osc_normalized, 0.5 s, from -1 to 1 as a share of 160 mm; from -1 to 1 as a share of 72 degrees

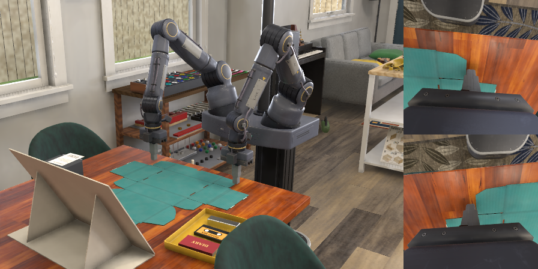R 448 -218 26, 0 0 -100, -5 100 0, 0. L 429 183 27, 0 0 -100, -5 100 0, 0. Base. Camera 1764 1095 734, -74 -60 -31, -63 78 0

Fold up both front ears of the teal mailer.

[0.011, 0.001, -0.010, 0.000, 0.000, 0.000, 1.00, 0.015, 0.003, -0.012, 0.000, 0.000, 0.000, 1.00, 0.000, 0.000, 0.000]
